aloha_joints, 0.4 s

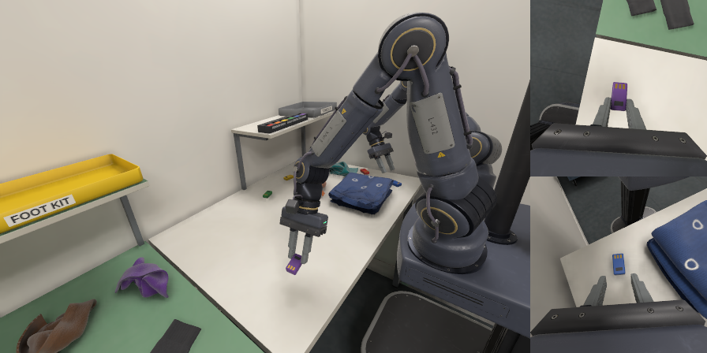R joints 16 43 -20 85 -7 79 -1, 363 -386 64, -52 23 -82, 40 92 0, 44. L joints -15 18 -36 123 -49 40 -64, 335 394 113, -4 37 -93, 99 11 0, 27. Torso joints 432. Base. Camera 36 784 563, 65 -65 -41, -73 -67 -9
[-0.263, 0.319, -0.636, 2.154, -0.854, 0.706, -1.125, 0.24, 0.274, 0.754, -0.342, 1.481, -0.123, 1.371, -0.017, 0.40, 0.432, 0.000, 0.000, 0.000]

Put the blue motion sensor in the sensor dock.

[-0.264, 0.320, -0.635, 2.152, -0.852, 0.709, -1.126, 0.00, 0.284, 0.771, -0.342, 1.530, -0.124, 1.305, -0.016, 0.37, 0.432, 0.000, 0.000, 0.000]
